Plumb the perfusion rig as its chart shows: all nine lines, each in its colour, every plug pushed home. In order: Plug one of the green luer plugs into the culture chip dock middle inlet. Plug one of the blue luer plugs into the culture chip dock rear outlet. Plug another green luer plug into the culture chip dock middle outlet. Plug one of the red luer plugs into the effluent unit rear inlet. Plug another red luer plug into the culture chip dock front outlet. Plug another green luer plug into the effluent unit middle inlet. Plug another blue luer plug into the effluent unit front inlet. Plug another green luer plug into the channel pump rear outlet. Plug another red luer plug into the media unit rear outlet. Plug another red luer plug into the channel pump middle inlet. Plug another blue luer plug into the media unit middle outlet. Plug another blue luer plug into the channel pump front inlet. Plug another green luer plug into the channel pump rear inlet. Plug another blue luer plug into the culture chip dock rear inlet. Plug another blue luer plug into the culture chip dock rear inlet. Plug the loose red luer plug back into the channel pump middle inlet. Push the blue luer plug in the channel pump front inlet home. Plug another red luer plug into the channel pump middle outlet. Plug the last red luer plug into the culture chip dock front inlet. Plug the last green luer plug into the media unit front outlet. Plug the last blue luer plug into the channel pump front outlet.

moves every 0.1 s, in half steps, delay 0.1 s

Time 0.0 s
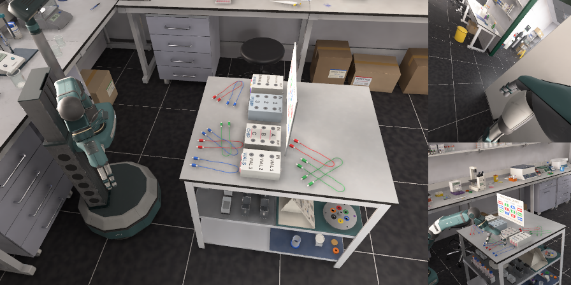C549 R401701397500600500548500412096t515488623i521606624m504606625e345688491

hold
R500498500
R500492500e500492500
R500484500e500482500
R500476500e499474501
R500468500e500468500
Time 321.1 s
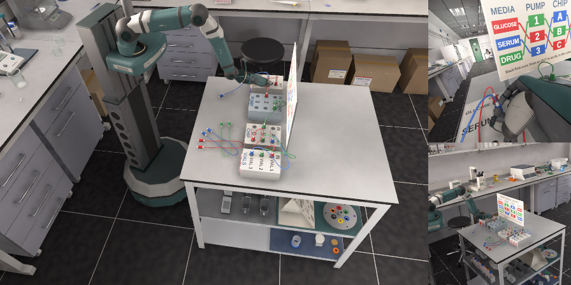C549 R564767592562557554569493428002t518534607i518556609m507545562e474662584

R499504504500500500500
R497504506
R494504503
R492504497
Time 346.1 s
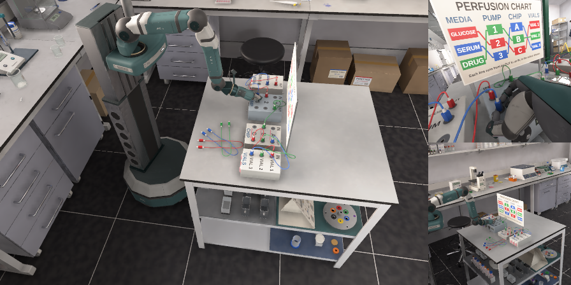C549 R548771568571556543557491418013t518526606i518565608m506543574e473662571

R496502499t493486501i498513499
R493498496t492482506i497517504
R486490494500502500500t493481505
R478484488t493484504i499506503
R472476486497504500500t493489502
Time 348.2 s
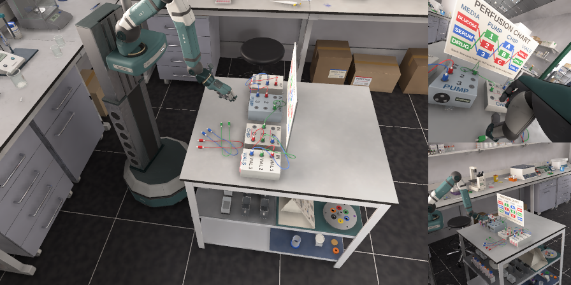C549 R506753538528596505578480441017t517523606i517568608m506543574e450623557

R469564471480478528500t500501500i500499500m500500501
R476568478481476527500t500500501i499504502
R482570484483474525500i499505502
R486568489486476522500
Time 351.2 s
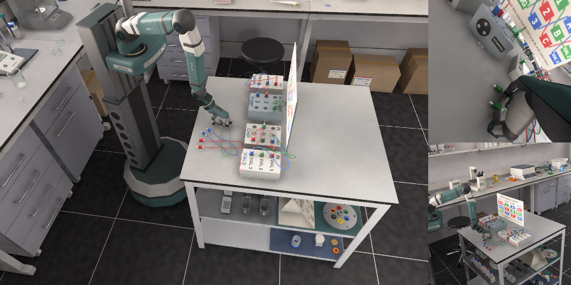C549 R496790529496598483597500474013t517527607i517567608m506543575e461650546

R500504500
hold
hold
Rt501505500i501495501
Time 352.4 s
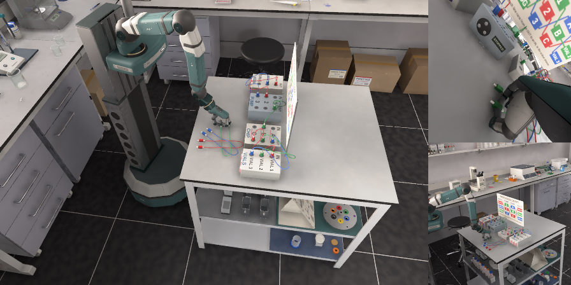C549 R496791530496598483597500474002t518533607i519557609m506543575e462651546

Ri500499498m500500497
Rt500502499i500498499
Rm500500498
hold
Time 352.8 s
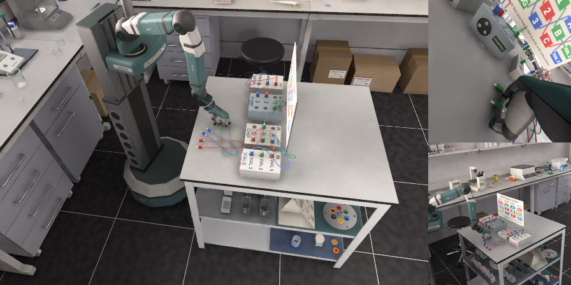C549 R496791530496598483597500474002t518533606i518557608m506543572e462651546

R500500500500502500500t500501500m500500499
R500500500504508499500
R499500499510514496500
R499500499514522495500
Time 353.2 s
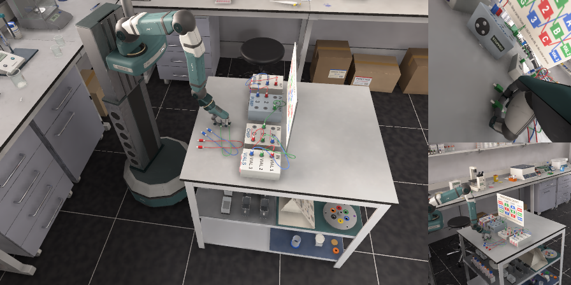C549 R496791530496599486596500471002t518533606i518557608m506543571e462651546

R499502499518528493500
R499502499521532490500
R499502499521534490500
R499502499520534489500
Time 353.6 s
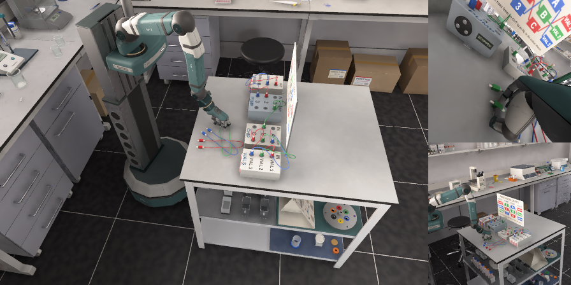C549 R496791530500600500588500452002t518533606i518557608m506543571e461651545

R499502499520532486500
R496502499519532485500
R496502499517532483500
R497502500517532483500
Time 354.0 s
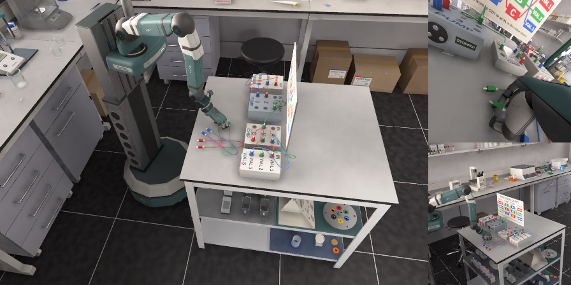C549 R496791530511599512574500433002t518533606i518557608m506543571e461652544

R497504500517530480500
R497504500516530479500
R497504500516530479500
R497504500516528476500
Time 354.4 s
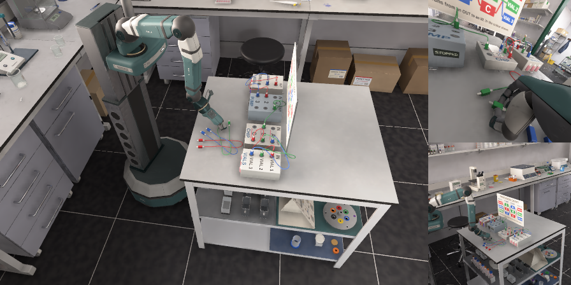C549 R496791531529594520557500418002t518534606i518557608m506543571e461655543

R497504500514528475500
R497504500514526472500
R499506501513524470500
R499506501512522469500
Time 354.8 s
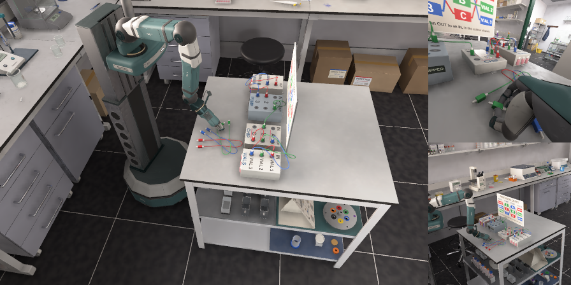C549 R497791531550584522540500408002t518534606i518557608m506543571e462660541

R497506500512520469500
R497506500510516473500
R499504501506512480500
R500504500503506489500
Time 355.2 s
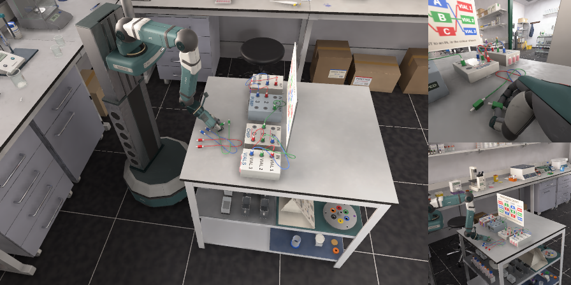C549 R497791531568571520527500404002t518534606i518557608m506543571e463668541

hold
hold
hold
Rt500502499i501496499
R500502500t501507496i502492496m500500499
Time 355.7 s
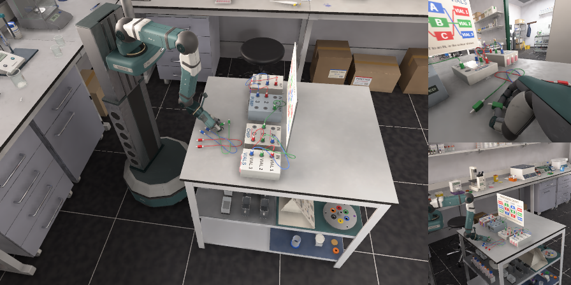C549 R497791531571568519526500403002t518534606i518557608m506543571e463670540

R500494500t501513493i502487493m500500497
R500482497t501517491i503484490
R500460494t501515492i501485491m500500497
R499440490499500501500t501512494i500488493m500500497
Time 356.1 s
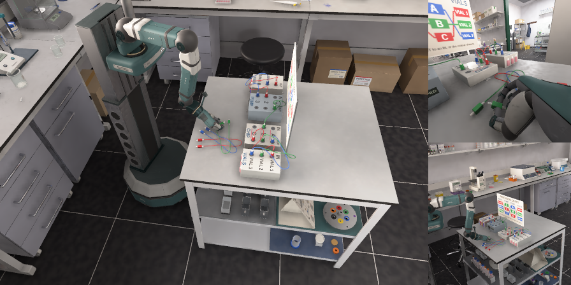C549 R497788530571568519526500403001t518534606i520556608m506543568e463669540

R497420483497500506500i502488493m500500497
R497408475494498511500m500500497
R499400467493496515500t501513493m500501498
R496394462491496517500t501514492i503487492
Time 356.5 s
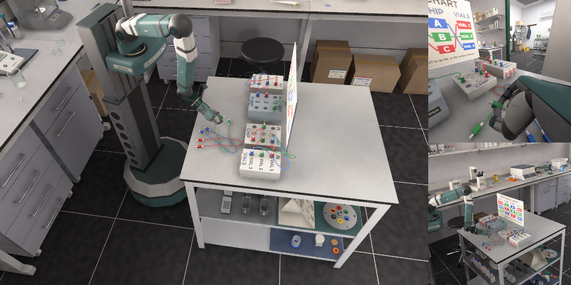C549 R496771526567573517526499403001t518534607i518556608m507543564e458651540

R496390459490494518500t500515492i503486491m500501499
R496390459491494520500m500501499
R496390459491492520500t500516491i503485490
R498390460491492520500t501517490i503484489
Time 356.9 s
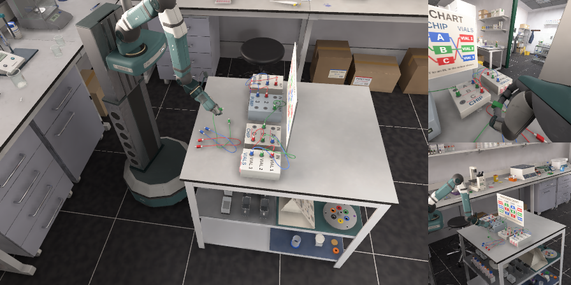C549 R495746516554583514531496405001t518534607i519556608m506545563e441620546

R498392466490488521500
R500394475487484521500
R502394487486478522500
R503396494484474524500
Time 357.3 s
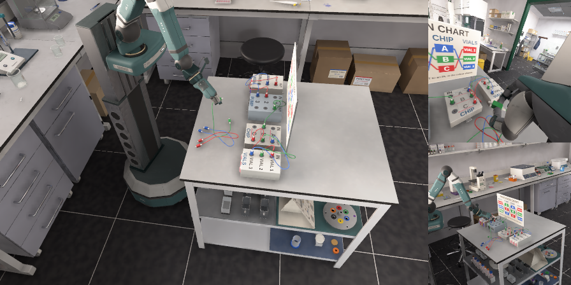C549 R494727511542590512540493409001t518534607i519556608m506545563e428607554

R503396500483472522500
R504398501483472522500
R504400501484472521500
R506400500484470521500
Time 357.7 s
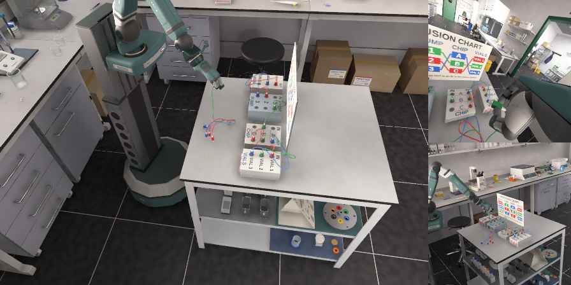C549 R494706511525597507559490420001t519534607i519556608m506545563e414597565

R506400503484470521500
R506400503484470521500
R504402501486470520500
R504410501487472518500
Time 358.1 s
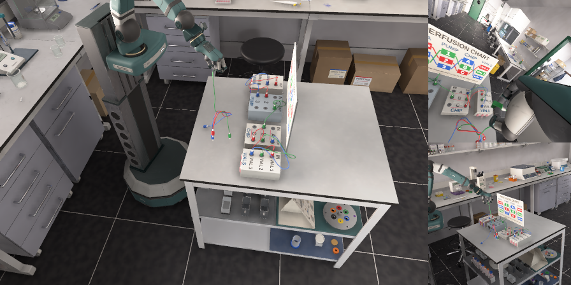C549 R495683511508600497578492437001t519534607i519556608m506545563e402593575

R504434501491480514500
R503456500494486508500
R500480500
R500494500499498501500
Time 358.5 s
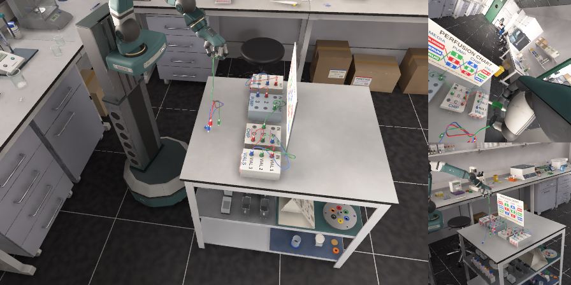C549 R495672511502600493584495446001t519534607i519556608m506545563e400592576

hold
hold
R500500500
hold
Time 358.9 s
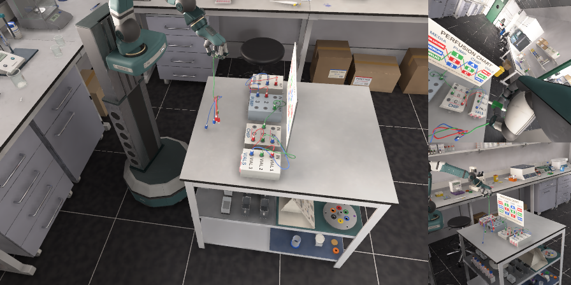C549 R495672511501600493585495447001t519534607i519556608m506545563e400592576

hold
hold
hold
hold
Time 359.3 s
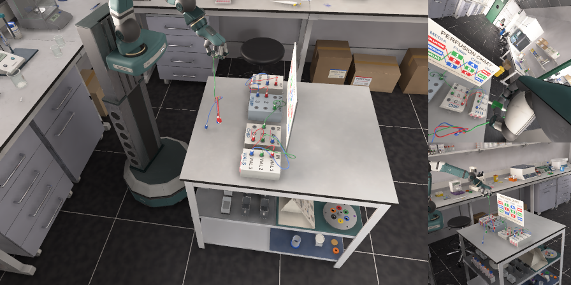C549 R495672511501600493584495447001t519534607i519556608m506545563e400592576

hold
hold
hold
hold
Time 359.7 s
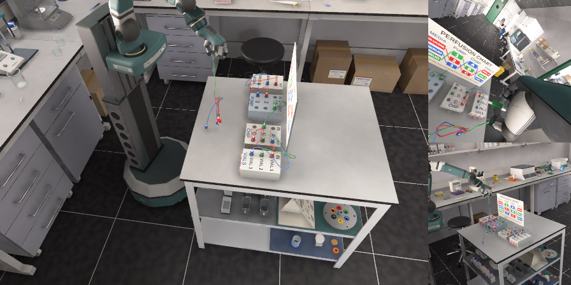C549 R495672511501600493584495447001t519534607i519556608m506545563e400592576

hold
hold
hold
hold
